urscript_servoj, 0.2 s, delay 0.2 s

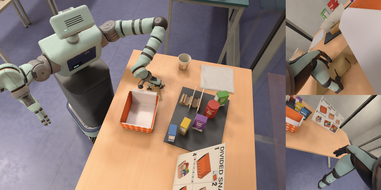R joints 37 109 24 117 136 -108 77, 451 -334 266, 0 0 -100, 100 0 0, 81, tips 13 -10 103, 18 89 104, 3 90 105. L joints 116 70 -104 123 103 -111 172, 523 253 -1, 0 0 -100, -55 -84 0, 31, tips 12 -10 91, 13 -69 92, 5 -38 55. Torso joints 104. Base. Camera 1065 -278 1023, -45 36 -82, 64 77 -2
servoj([0.6495, 1.8946, 0.4262, 2.0453, 2.3728, -1.8817, 1.3405]) # right
rq_move(0) # right
set_thumb([0.013, -0.010, 0.103]) # right
set_index([0.018, 0.089, 0.104]) # right
set_middle([0.003, 0.090, 0.105]) # right
servoj([2.0306, 1.2298, -1.8190, 2.1517, 1.7944, -1.9360, 3.0075]) # left
rq_move(156) # left
set_thumb([0.012, -0.010, 0.091]) # left
set_index([0.013, -0.069, 0.092]) # left
set_middle([0.005, -0.038, 0.055]) # left
set_torso([0.104])
set_base([0.000, 0.000, 0.0000])

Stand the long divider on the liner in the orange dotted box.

servoj([0.6496, 1.8917, 0.4272, 2.0480, 2.3725, -1.8845, 1.3440]) # right
servoj([2.0583, 1.2679, -1.8170, 2.1801, 1.8205, -1.9521, 2.9973]) # left
rq_move(203) # left
set_thumb([0.013, -0.014, 0.091]) # left
set_index([0.013, -0.064, 0.091]) # left
set_middle([0.005, -0.038, 0.054]) # left
